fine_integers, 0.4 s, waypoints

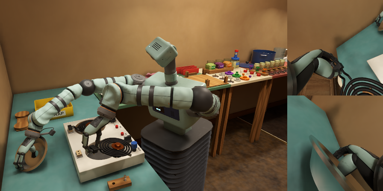R 763 -268 15, 6 2 -100, 94 35 7, 47, tips 13 14 104, 20 73 105, 5 75 105. L 637 85 213, -1 0 -100, -100 0 1, 13, tips 12 -29 104, 21 -55 105, 4 -55 106. Base. Camera 981 645 663, -68 -64 -37, -69 73 1
76277,-26791,1474,17734,25458,831,4708,1318,1408,10383,1986,7298,10536,537,7453,10475,63686,8520,21290,22231,-22145,-54,1294,1154,-2949,10432,2097,-5482,10478,373,-5524,10573,0,0,0

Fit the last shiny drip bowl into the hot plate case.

75583,-26140,11380,17612,25543,939,3218,1146,3819,9783,1915,5895,10494,516,6355,10372,63642,17265,21401,22199,-22113,-134,0,1381,-5662,9124,1971,-4762,10303,468,-4430,10258,0,-7,4
